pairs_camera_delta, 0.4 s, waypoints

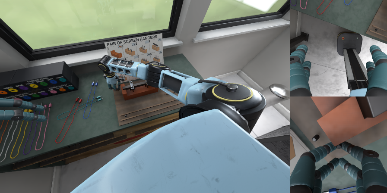R -216 -67 723, 0 52 85, -21 83 -51, 4, tips 19 -10 131, 19 11 131, -19 6 130, -19 -5 130. L -342 79 245, 0 52 85, 81 -50 31, 112, tips 19 66 131, 19 -66 131, -19 -66 131, -19 66 131. Base. Head -36 58. Camera 630, 0 -52 -85

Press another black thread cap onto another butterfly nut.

R: position x=+11 y=-56 z=-90 rotation rx=+0.1 ry=+4.1 rz=+6.1 grip=-4 thumb thumb_x=+0 thumb_y=+13 thumb_z=-6 index index_x=+0 index_y=-21 index_z=-10 middle middle_x=+0 middle_y=-16 middle_z=-9 ring ring_x=+0 ring_y=+16 ring_z=-9 | L: position x=+0 y=+0 z=+0 rotation rx=+0.0 ry=-0.1 rz=+0.1 | base forward=+0 left=+0 turn_left=+0.0
